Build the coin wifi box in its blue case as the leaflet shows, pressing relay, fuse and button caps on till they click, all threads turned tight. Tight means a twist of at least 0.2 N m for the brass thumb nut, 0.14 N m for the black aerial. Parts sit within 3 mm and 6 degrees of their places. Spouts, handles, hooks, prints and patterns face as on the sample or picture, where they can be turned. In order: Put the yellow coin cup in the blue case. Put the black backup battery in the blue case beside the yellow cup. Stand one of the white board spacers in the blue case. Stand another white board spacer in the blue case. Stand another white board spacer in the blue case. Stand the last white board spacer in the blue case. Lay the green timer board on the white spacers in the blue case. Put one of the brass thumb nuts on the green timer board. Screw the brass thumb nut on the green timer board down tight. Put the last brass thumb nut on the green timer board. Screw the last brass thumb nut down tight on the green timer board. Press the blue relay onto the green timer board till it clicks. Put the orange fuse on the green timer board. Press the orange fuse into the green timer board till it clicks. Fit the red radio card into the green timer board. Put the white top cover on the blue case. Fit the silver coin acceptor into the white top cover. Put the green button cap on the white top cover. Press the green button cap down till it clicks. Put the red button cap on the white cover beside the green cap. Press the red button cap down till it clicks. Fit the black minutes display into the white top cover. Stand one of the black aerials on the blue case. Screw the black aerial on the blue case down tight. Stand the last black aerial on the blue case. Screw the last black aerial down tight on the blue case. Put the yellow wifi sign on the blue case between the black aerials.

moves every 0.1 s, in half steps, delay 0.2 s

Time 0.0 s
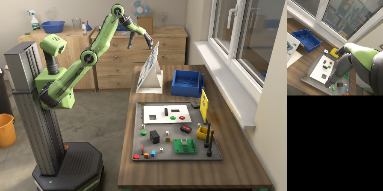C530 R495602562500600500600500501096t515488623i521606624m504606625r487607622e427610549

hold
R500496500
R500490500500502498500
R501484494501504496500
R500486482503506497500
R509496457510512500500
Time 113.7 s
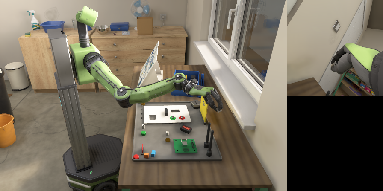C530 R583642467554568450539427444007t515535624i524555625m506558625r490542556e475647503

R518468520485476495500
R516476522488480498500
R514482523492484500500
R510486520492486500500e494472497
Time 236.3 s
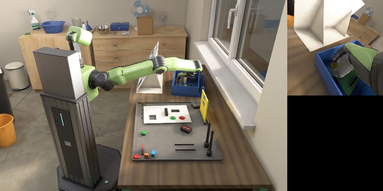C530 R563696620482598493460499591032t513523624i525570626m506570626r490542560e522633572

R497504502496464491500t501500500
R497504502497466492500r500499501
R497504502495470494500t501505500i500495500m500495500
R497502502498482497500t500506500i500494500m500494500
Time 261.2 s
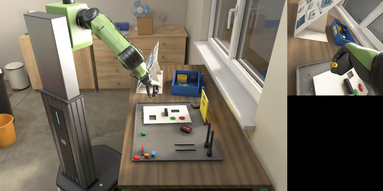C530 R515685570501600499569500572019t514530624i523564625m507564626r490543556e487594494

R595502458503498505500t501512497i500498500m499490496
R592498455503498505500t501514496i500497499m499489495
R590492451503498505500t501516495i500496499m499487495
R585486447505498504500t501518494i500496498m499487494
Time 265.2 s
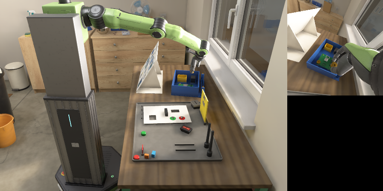C530 R578656605480598503520501598017t515531624i523564624m507564626r490543556e521578568

B500500553
R502498498i500499500m499487494 B500500543
R501498496 B500500532
B500500520
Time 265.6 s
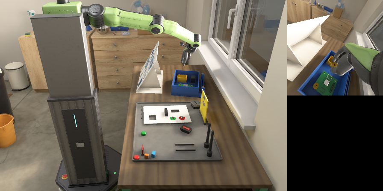C530 R569656636480598500503501600017t515531624i523564624m507564626r490543556e519578591

R500500496
R502500496
hold
hold
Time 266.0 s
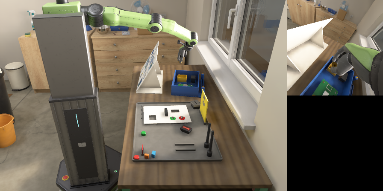C530 R565656644480598499498501600017t515531624i523564624m506563625r490543556e517578599

hold
hold
R500504500
R500518500e500518500
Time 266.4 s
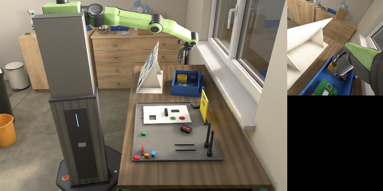C530 R566656644480598499499501600017t515531624i523564624m506563625r490543556e517579599

R500532500e500532500
R500540500e500540500
R500536500e500536500
R500520500e500522500
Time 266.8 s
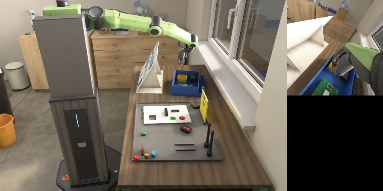C530 R566661644480598499499501600017t515531624i523564624m506563625r490543556e517582599

hold
hold
hold
hold
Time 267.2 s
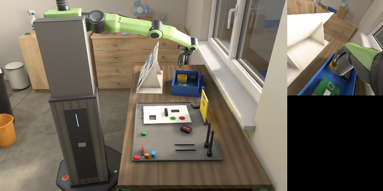C530 R566664644480598499499501600017t515531624i523564624m506563625r490543556e517587599

R500502498
R505504482500502500500t498513497
R509512467500504498500
R505534463500506496500
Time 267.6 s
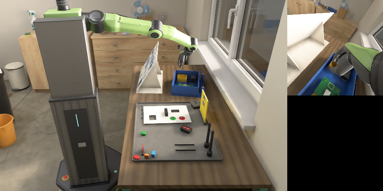C530 R566665643480598499499501600017t515531624i523564624m506563625r490543556e517587599

R498558472499508492500
R495576484501510486500
R494582496501512482500t500515495
R494574500501514482500t500517494i500499499m499486493
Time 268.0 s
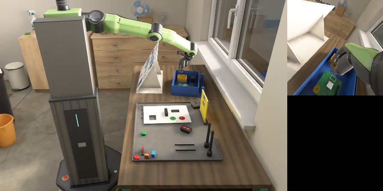C530 R567673637484599500504501600018t514530625i523563624m506563625r490543556e517591595

R496560500503512484500t501519493i500497499m499485493
R498546500505510486500t501520493
R498536502503508490500t500516495i500499500m500486494
R498520500502504494500t499513496i500501500m500487494
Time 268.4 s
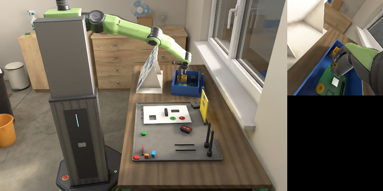C530 R566688637496600502512498599017t515531624i523563624m506563625r490543556e516596589

hold
R500500500
Rt498510497i500499500m500490496
Rt498507498i500500501m500491497
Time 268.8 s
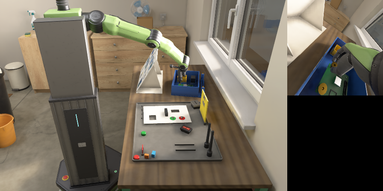C530 R566692637500600503515497599018t515531624i523564624m506563625r490543556e515599587

hold
Rt499508498
Rt499509498
hold
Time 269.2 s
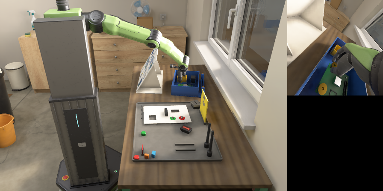C530 R566692637500600503515497599019t515530624i523564625m506563625r490543556e515599587

hold
R498504504500506500500
R499508508502510502500
R498508506502510502500
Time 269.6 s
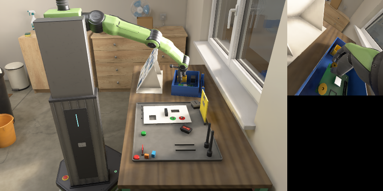C530 R566692637500600503515497599019t514529625i523564625m506563625r490543556e515599587

R498508504500508500500
R500508502500508500500
R500508500500508500500
R500506500500506500500
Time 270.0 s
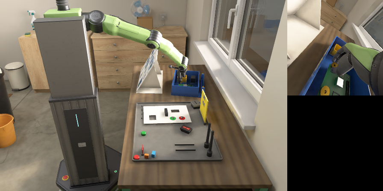C530 R566694638500600504522496597019t514529625i523564625m506563625r490543556e515599587

hold
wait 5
R500500500500502500500
R500502500500506502500
R500504500502506502500
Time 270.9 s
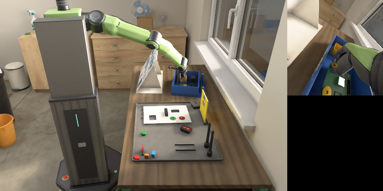C530 R566695638500600504526496597019t514529625i523564625m506563625r490543556e514600587

R500504500502504500500
R500502500500502500500
hold
Rt501510497i500500499m500492496
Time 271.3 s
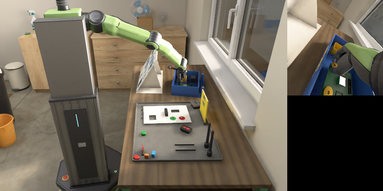C530 R566695638499600505529495596019t514529625i523564625m506563625r490543556e514601586

hold
Rt501510498
Rt500509498
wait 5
R498502502500500498500t500505499m499496498
R498502502498500498500t501500500m500499500
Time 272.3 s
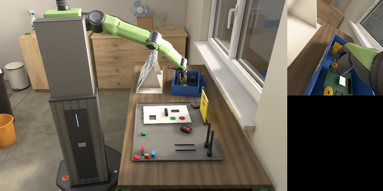C530 R566695638499600505529496596019t515529625i523564624m507563625r490543556e514601586

Rt500499500i500502500m500502500
Rt500497500i500503500m501503500
R500502500498500498500t500497500i500504500m500504500
R500502500494500494500i500501500
